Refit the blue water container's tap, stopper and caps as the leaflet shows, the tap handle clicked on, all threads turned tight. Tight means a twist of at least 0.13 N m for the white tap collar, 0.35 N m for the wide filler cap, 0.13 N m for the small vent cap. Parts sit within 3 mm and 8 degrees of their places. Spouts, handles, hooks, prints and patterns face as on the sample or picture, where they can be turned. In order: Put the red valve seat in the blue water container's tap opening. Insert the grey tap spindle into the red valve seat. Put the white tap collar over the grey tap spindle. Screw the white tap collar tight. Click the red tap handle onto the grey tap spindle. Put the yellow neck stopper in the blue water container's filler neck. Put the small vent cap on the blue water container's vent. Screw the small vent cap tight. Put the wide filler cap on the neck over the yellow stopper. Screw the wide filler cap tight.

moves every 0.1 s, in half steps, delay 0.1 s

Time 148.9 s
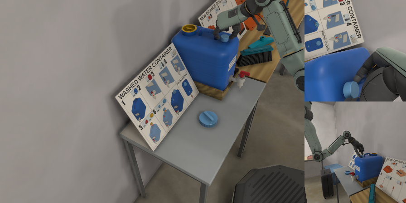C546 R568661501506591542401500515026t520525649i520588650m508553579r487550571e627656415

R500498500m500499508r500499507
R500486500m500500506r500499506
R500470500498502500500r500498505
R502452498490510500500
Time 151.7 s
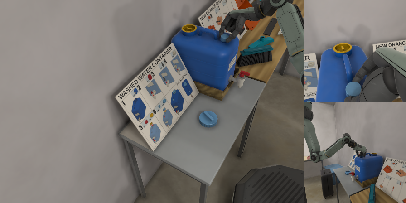C546 R569661502447582478462500592018t520530649i520582650m508553589r487548580e633657415

R500500492500556500500t502522494i503480494
R500500492500558498500i503480494m500500496r500500496
R499500494500556498500i503479494m500500496r500500497
R499500494502554500500m500500496r500500497
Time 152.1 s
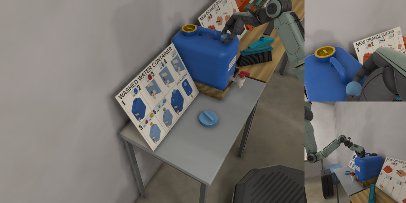C546 R569662502443582500501501600014t519533648i520581650m508552584r487548575e634659403

R499500494502552500500t503521494m500500496r500501497
R497500493500552500500
R497500495500552500500m500500496r500501497
R495500495500556500500
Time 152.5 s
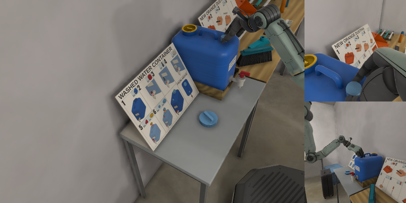C546 R569662501447582523540500592014t519533648i520581650m509552580r487549571e635659398

R495500495498560500500m500501497r500501497
R493500496500564500500
R493500496502568500500
R493500494505570503500m500501499r500501499
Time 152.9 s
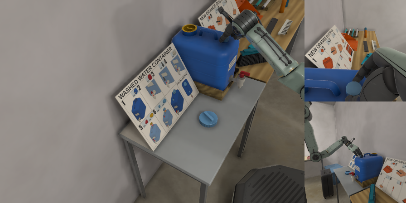C546 R568662501463581546577500563015t519533648i520581650m509553576r487550568e627658402

R493500494509566506500
R495500497507552504500
R496500499504536501500
R498500500502518500500
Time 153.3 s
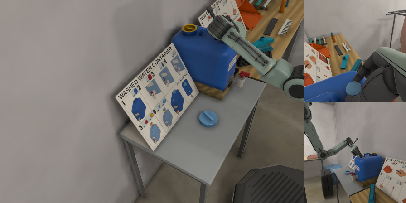C546 R568662501484577562597500524015t519533648i520581650m509554575r487551567e614655409

hold
hold
hold
R500498500
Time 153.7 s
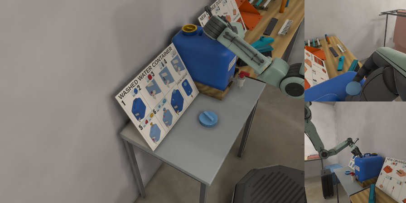C546 R568662501487576563598500520015t519533648i520581650m509554575r487551567e611654411

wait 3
Rt502511498i501490498
Rt500501500i500499500
Rt500499500i500501500
hold
R500498500t500499500
Ri500501500
Rt501495500i500504500m500500501r500500501
Rt501493500i500506500m500499506r500498506
Rm500499507
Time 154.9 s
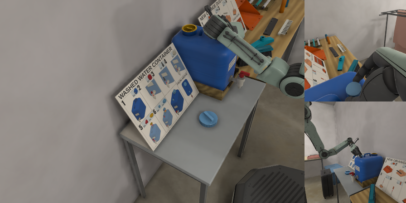C546 R568661501487576563598500520021t519529649i520585650m509554576r487551567e611654411

Rt500498500i500501500m499500507r500499507
R502500500498494500500m499500507r500499506
R502500500496482499500m500499506r500499505
R506500501492464498500m500500503r500499503
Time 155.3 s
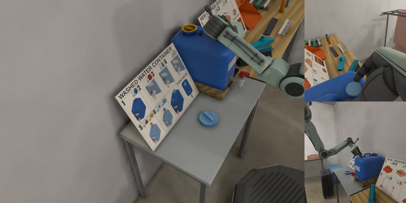C546 R568661501486577563598500522027t519524649i520588650m508553585r487549576e612654411

R509498504491446496500m500500502r500500502
R509498504493434496500m500500502
R507498504495430497500
R507498506498432498500
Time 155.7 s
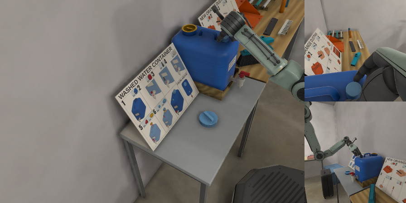C546 R568662501467581549583500556027t519524649i520588650m508552589r487548579e623657405

R505500505500436498500
R505500505500440500500
R505500505502444502500
R503498507502446502500
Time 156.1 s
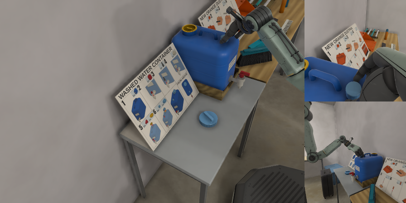C546 R569662501450583526546500589026t519524649i520588650m508552590r487548580e633659399

R503500507500448500500
R503500507500450500500
R501500506500448502500
R500500508500444502500
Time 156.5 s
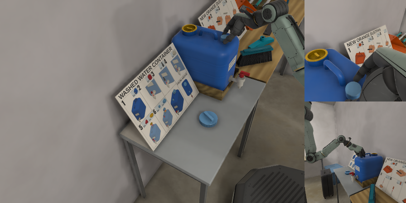C546 R569662501443582504508500600026t519524649i520588650m508552590r487548580e635659400

R500500508500440500500
R501498506502446500500t500504500i500497500
R501498504500460500500t500505500i500496500
R500500502500476500500t500505500i500495500
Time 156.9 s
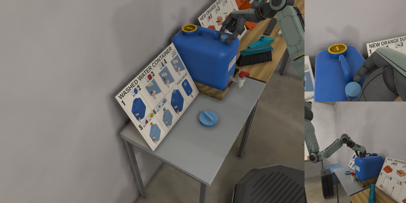C546 R569661502446582481466499594025t519525649i520588650m508552590r487548580e633657412

R498498500500490500500t500504500i500495500
R500500500t500504500i500495500
R500500500500500500500t500504500i499500500
R500500500500506500500t500503499i500496499
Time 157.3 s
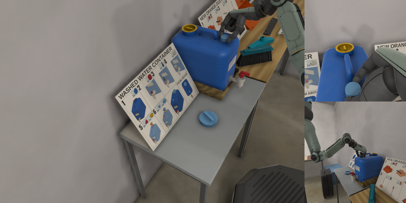C546 R569661502448582475456500590017t520531649i520583650m508552590r487548580e633656417

R500500498500518500500t501510497i502488497m500500497r500500497
R501502494500534500500t501518495i503480495m500499496r500500496
R502502492500552500500t502520494i503479494m500500496
R500500492500558500500t502520494m500500496r500500497
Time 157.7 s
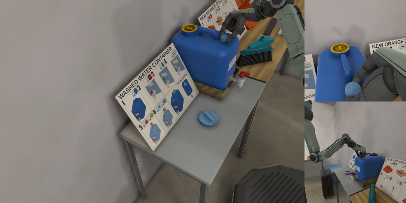C546 R569662502446582482468500595015t519533648i520581650m508552587r487549577e633657411

R500500492500558500500m500500496r500500497
R499500494500556500500t503520495m500500496r500500497
R499500494500552500500m500500496r500501497
R497500493500550500500m500500496r500501497
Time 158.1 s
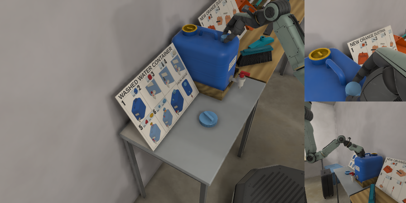C546 R569662501443582506512500599014t518533648i520581650m508552582r487549573e635659400

R497500493500552500500
R495500495500554500500m500501497r500501497
R495500495500558498500
R495500495500562498500
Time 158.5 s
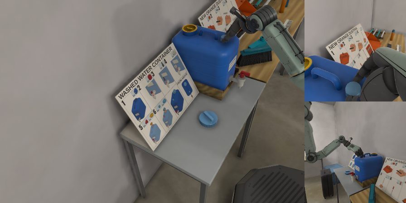C546 R569662501450582528549500587014t519533648i520581650m508553578r487550570e634659398

R493500496500568500500m500501499r499502499
R493500496504570503500
R491502494509568506500
R493502494509558504500
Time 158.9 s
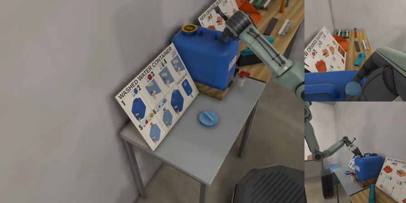C546 R569662501469580551585500552015t519533648i520581650m508554576r486552568e622657405

R495500497506544501500
R498500500502526500500
R500500500500510500500
hold
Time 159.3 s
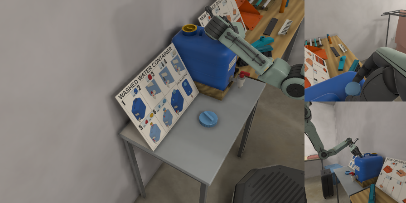C546 R568662501487576563598499521015t519533648i520581650m508554576r486552568e612654410

R500498500
hold
Rt502510498i501490498
Rt500499500i500499500
Ri500501500
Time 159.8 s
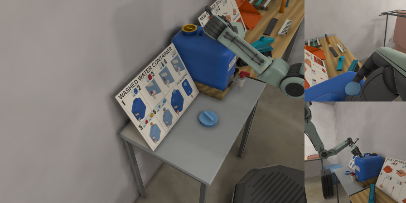C546 R568662501487577563598500520016t519532648i520581650m508554576r486552568e612654411

hold
Rt501500500
Rt500499500i500501500
Rt501495500i500505500m500500501r500500501
Rt501492500i500507500m500499506r500498505
Rt501495500i500504500m500498509r500499506
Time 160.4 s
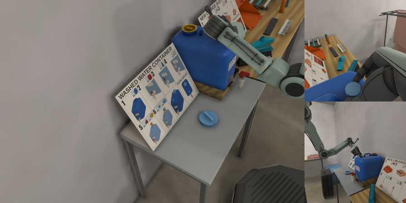C546 R568662501488577563598499520023t519528648i520586650m508554577r486552568e612654411

Rm500498509r500499506
R502500500498494500500m500500507r501499506
R504500501496482499500r501498505
R505500503494464499500m500501503r500498504
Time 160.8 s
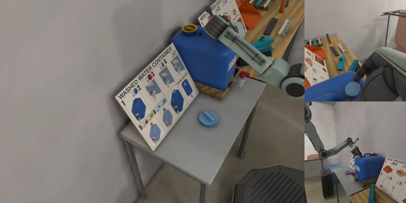C546 R568662501485577562597500524027t520524648i520589650m508552588r486550577e612654410

R507500506491446496500r500499502
R509498506491434496500
R507498504495430497500
R507498504498432498500
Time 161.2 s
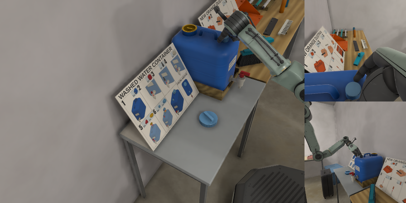C546 R569662501464582545579500562027t520524648i520589650m508553590r487548579e623657405

R505498505500436500500
R505500505502440502500
R505500505502444502500
R503498507502448500500
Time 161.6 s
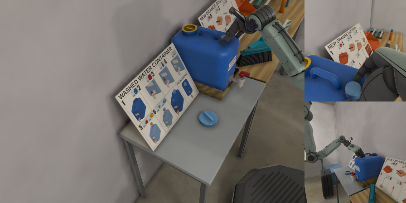C546 R569662501447582521537500593027t520524648i520589650m508553590r487548580e635659398

R503500507500448500500
R501500506500448500500
R501500506500448500500
R500500508500446502500
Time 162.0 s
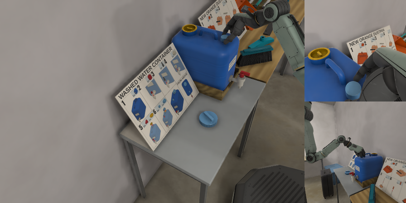C546 R569662501443582499498500600027t520524648i520589650m508553590r487548580e634659402

R500500508500440502500
R500498508500446500500t500503500i500497500
R501498506500458500500t500504500i500495500
R500500502500474500500t500504500i500495500
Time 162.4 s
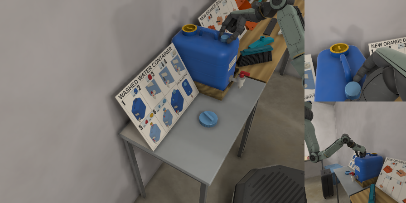C546 R569662502447582479463500593025t520526648i520587650m508553590r487548580e633657412

Rt500503500i500495500
Rt500503500i500495500
Rt500503500i500499500
R500500500500506500500t500503500i500501500
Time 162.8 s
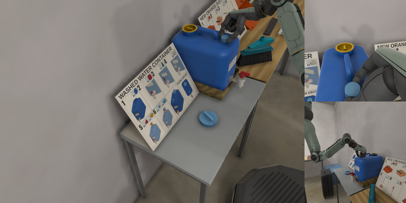C546 R569662502449582475456500590019t520530649i520582650m508553590r487548580e633656416

R500500498500518500500i501494499
R501500496500536500500t501510498i502486497m500500497r500500497
R500502492500552500500t502518495i503479494m500499496r500500496
R500500490500558500500t502521494i503479494m500500496
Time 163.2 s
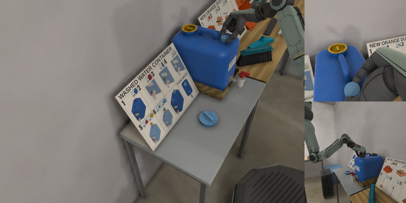C546 R569662502445582485474500597017t520530649i521580650m508553588r487549578e633657411

R500500492500556500500t502522494i503479494m500500496r500500497
R499500494500554500500m500500496r500500497
R499500494502552500500m500500496r500500497
R497500495502552500500m500500496r500501497
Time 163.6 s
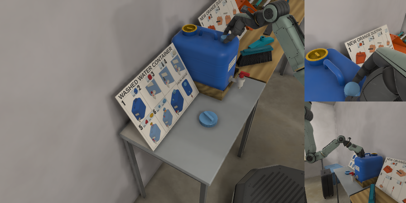C546 R569662501443582509516500599016t519531648i520580650m508553583r487549574e635659400

R497500495500552500500m500500496r500501497
R495500495498554498500
R495500495500558498500m500501497r500501497
R495502495500564500500
